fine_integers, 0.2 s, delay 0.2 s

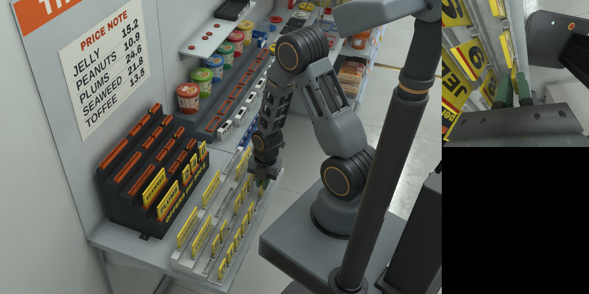R 352 -52 861, 1 0 -100, -95 -32 -1, 13. Base. Camera -229 786 1897, 51 -56 -66, -74 -67 0
35197,-5164,86142,-25545,18245,-82,1269,0,0,0

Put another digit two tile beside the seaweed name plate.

35188,-5165,86115,-25536,18250,-93,0,1,0,-3
